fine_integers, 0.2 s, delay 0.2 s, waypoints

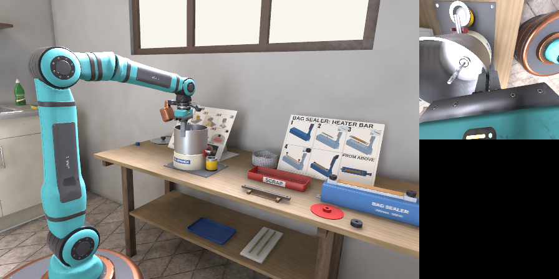R 593 119 181, 0 1 -100, -84 -55 0, 4. Base. Camera -78 -969 470, 59 77 -24, 80 -60 2
59317,11945,18119,-27568,14954,29,398,0,0,0

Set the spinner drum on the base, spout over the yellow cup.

59397,11965,18011,-27476,14881,-57,2398,93,4,0
